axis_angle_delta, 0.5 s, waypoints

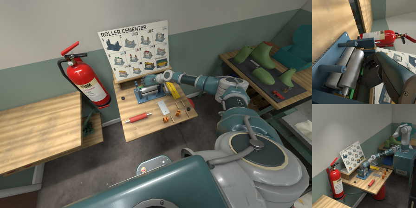R 650 -142 82, 65 5 -76, 3 100 10, 38, tips 15 21 124, 21 74 126, 4 73 125, -13 74 122, -28 75 109. Base. Head -19 59. Camera 118 -26 690, 48 -16 -86, -32 -95 0

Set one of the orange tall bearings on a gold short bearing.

position: -2.1 -0.8 3.7; rotation: -0.16 -0.19 -0.97 4.0; gripper: 3.8; thumb: 0.0 0.0 0.0; index: 0.0 0.0 0.0; middle: 0.0 0.0 0.0; ring: 0.0 0.0 0.0; little: 0.0 0.0 0.0
base: 0.0 0.0 0.0
